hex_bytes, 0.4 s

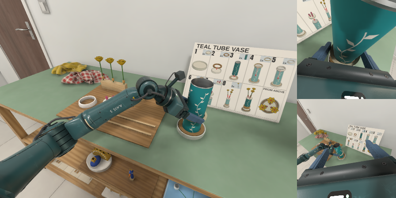R 378 -39 137, -26 29 92, 96 -5 29, 110. L 170 320 387, 84 53 9, 10 1 -100, 88. Base. Head 14 34. Camera 417, 0 56 83, 100 0 0

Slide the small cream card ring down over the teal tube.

8008008008008008000005C3809968800800800410800800800800800
